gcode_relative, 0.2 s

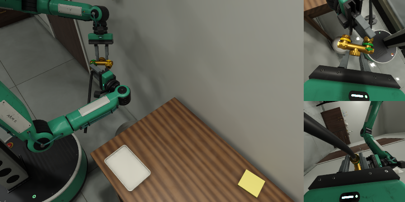R 475 -147 122, -12 99 10, 9 -9 99, 30. L 548 -112 123, -33 -39 -86, -79 61 3, 33. Camera 183 -947 891, 39 48 -78, 77 -63 0

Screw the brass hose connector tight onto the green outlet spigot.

T1 G91 G1 X0.3 Y-0.1 Z0.2 A0.5 B0.3 C0.1 S16.8
T2 G91 G1 X0.0 Y0.0 Z0.0 A0.0 B0.0 C0.0 S17.4
